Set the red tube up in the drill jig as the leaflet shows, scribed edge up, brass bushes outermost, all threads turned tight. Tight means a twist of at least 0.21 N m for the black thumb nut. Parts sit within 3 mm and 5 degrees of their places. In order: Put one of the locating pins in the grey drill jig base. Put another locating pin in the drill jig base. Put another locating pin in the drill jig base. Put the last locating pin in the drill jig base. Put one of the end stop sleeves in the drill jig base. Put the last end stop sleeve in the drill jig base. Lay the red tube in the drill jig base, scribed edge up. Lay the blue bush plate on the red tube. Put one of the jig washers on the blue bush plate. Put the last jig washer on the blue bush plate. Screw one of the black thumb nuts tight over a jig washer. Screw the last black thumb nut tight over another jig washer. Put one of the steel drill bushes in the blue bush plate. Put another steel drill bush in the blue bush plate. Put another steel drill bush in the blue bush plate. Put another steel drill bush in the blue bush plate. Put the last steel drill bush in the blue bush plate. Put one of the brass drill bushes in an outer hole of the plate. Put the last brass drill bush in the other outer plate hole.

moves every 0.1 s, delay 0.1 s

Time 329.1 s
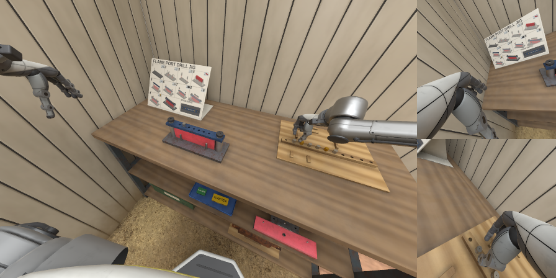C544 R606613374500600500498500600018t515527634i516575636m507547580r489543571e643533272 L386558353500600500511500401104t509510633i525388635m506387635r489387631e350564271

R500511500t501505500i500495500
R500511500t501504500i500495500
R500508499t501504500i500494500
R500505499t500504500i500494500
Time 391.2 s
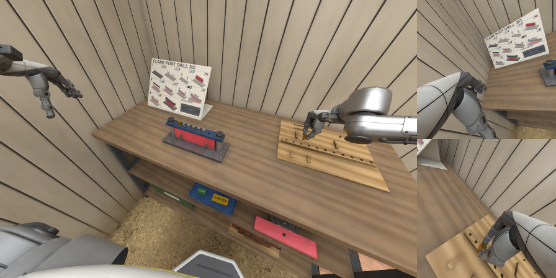C544 R599600363501600500507500600003t516536634i518562635m507548568r489547560e643523266 L386558353500600500511500401104t509510633i525388635m506387635r489387631e350564271

R444492501500495500500t501511497e483495530
R444491502500495500500t501511497e481495531
R445491502500495501500t501511497e479496531
R445492502500494501500t501511497e476495531
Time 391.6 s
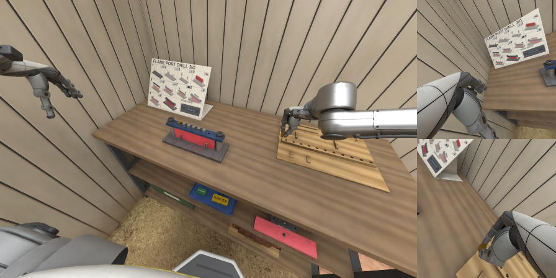C544 R575596364501600500500500600003t516536634i518562635m507548568r489547560e635521279 L386558353500600500511500401104t509510633i525388635m506387635r489387631e350564271

R445492502500494501500t501511497e473495532
R445491502500495500500t501511497e471495532
R445491501500495500500t501511497e469495531
R445492501501495500500t501511497e466495530
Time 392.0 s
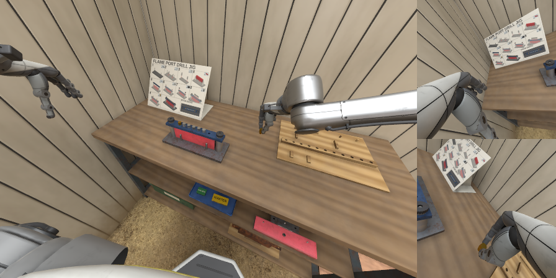C544 R551593365501600499492501600003t516536634i518562635m507548568r489547560e623518292 L386558353500600500511500401104t509510633i525388635m506387635r489387631e350564271

R445491502501496501500t501511497e464495529
R445492502500496501500t501511497e461495528
R446491502500496501500t501511497
R446492501501497500500t501511497
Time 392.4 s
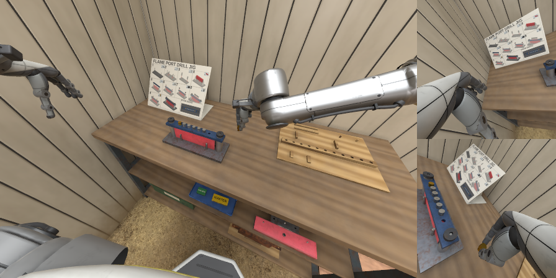C544 R527590366500600499486501599003t516536634i518562635m507548568r489547560e607515304 L386558353500600500511500401104t509510633i525388635m506387635r489387631e350564271

R448494501501497500500t501511497
R452498501t501511497e459500519
R466506500t501511497e468502514
R480511500t501511497e480509511
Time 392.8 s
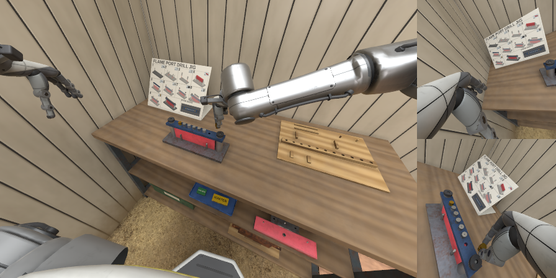C544 R506589367500600500483500599003t516536634i518562635m507548568r489547560e591515311 L386558353500600500511500401104t509510633i525388635m506387635r489387631e350563271

R492509499t501511497
Rt501511497
Rt501511497
Rt501511497
